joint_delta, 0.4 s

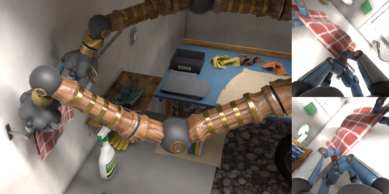R joints -12 98 -100 44 88 -62 56, 904 283 1448, 44 24 -87, 89 0 45, 16, tips 0 -16 179, -26 0 109, 0 20 180, 16 0 141. L joints 23 61 0 68 26 -108 -15, 906 471 1446, 43 -27 -86, -89 0 -45, 17, tips 0 17 180, -27 0 110, 0 -20 180, 14 0 140. Torso joints 669. Base. Camera 279 1205 2206, 27 -76 -59, -95 -32 -1

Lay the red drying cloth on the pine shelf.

R504503500508497500506484t500507495i501500504m500496498r504500495 L499500500504501498502484t500492495i500500504m500505498r503500494 B500500500
